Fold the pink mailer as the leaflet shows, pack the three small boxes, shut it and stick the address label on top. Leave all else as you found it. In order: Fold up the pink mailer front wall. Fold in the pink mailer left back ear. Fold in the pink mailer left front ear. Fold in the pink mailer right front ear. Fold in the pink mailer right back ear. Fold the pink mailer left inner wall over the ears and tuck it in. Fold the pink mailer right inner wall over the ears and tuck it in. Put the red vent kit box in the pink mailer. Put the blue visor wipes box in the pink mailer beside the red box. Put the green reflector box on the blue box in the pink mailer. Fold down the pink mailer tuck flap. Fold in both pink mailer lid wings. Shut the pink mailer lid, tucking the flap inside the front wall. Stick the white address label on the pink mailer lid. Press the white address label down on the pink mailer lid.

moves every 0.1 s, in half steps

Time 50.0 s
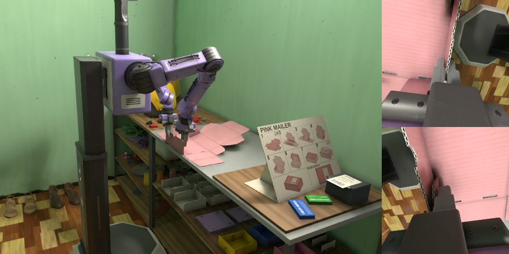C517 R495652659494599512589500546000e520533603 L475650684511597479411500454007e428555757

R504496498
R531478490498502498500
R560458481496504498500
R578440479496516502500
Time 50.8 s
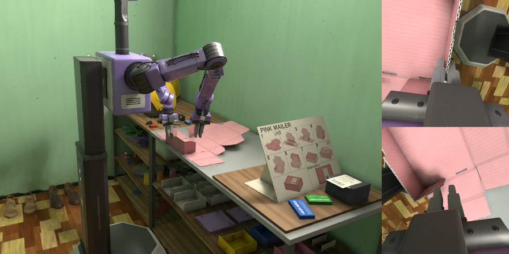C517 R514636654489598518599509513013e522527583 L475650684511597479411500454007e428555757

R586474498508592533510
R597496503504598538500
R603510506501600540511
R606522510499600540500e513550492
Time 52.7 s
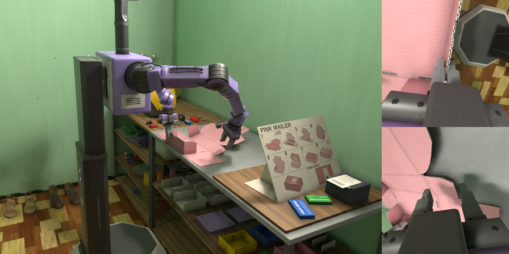C517 R549647654479589540541546421050e526547576 L475650684511597479411500454007e428555757

hold
hold
R497528508 L500498500498500498500
R494554517 L498498502496500498500
R485554530 L498496502494500497500
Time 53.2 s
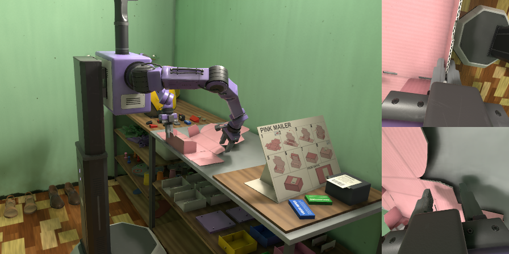C517 R548653656478589540541546421050e526549578 L475650684512597478411500454007e428555757

R480526537498500500500 L498498502494500497500
R475486529491500505500
R470458516481500510500
R461446511470498518500 L500500498502500502500
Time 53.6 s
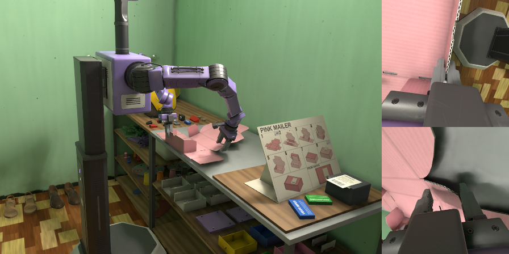C517 R544651660475591534540542418050e526549585 L474650685513596476412500453007e426556758

R451452512461496525492e491470565 L502502496
R448466518448492524500e483486595 L504502496504502504500
R448478524440488519488 L502504498
R458490533439484515500
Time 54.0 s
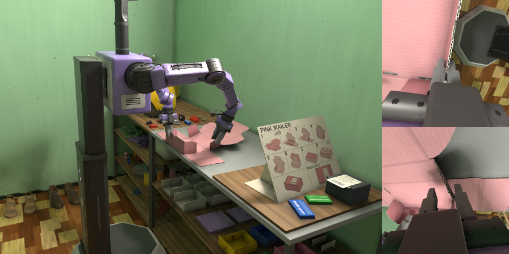C517 R536645664462592504540520411034e524545599 L475650684511597479411500454007e428555757

R466498536443484513494
R478508535455486515500 L500500500
R487518526470490516500
R491530509483494512500
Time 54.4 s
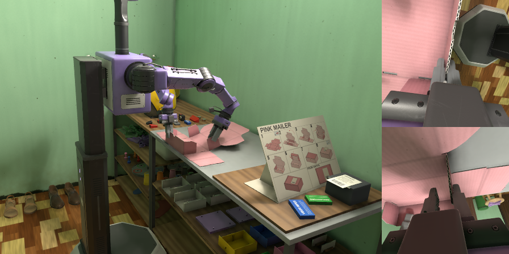C517 R532647669454586478546501411028e515557620 L475650684511597478411500454007e428555757

R491538495493498505496
R498528482
R505516477500500500496
R510504481
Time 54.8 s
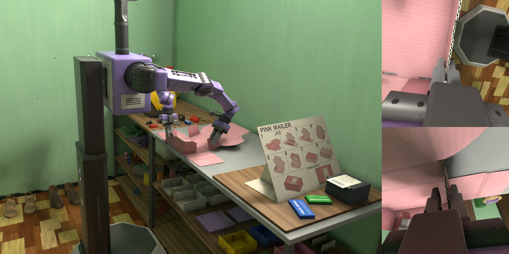C517 R532651666453585476546500411020e513563622 L475650684511597478411500454007e428555757

R507502489500500500480
R504500496
hold
hold
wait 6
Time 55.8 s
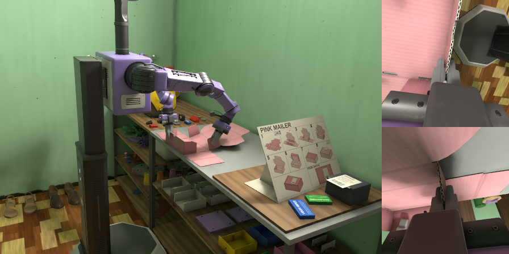C517 R532651665454585475546500411006e514563621 L475650684511597478411500454007e428555757

Re503504492
Re506512485
Re508518481
Re507522477
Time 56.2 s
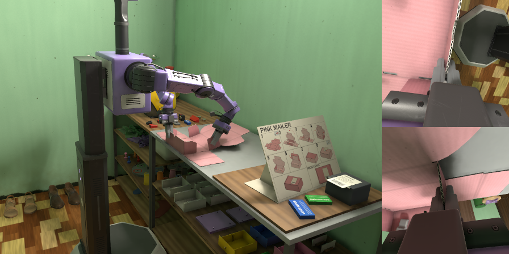C517 R532651665454585475546499411006e514564619 L475650684511597478411500454007e428555757

Re507526477
Re505526477
Re504528479
R496500498507500489500
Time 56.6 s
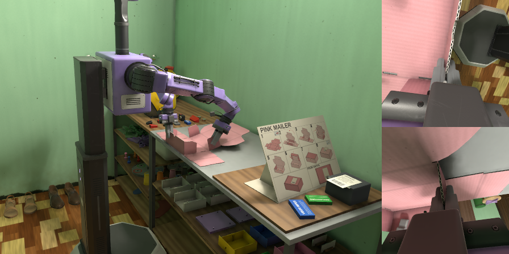C517 R532651665454585475546500411006e516569616 L475650684511597478411500454007e428555757

R491498495513500474500e542468425
R487498491522500461500e549442406
R484498488527500453500e543436400
R482500488530498446500e530432414
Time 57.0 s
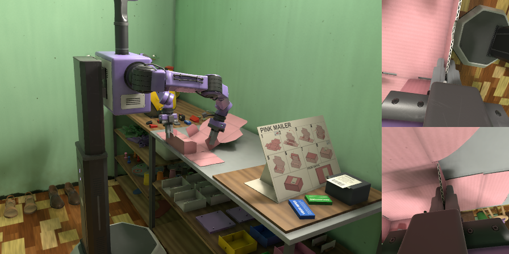C517 R530650664477597488546499411006e523561601 L475650684511597478411500454007e428556757

R481502488532498444500e521440425
R479504488532498442500e511446442
R479506488532498442500e506458461
R478510486530498442500e503474473
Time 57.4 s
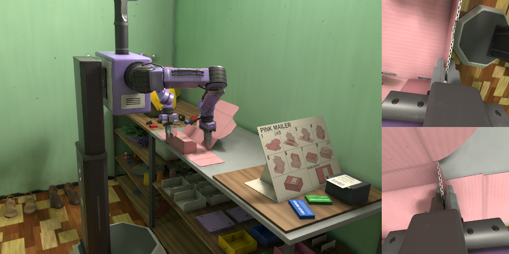C517 R527651662514599507546500411006e526550590 L475650684511597478411499454007e428555757

R481512488530498442500e501494490
R481514488530498442500e502520496
R483516492530498444500e500546498
R485518494528498448500e498566500
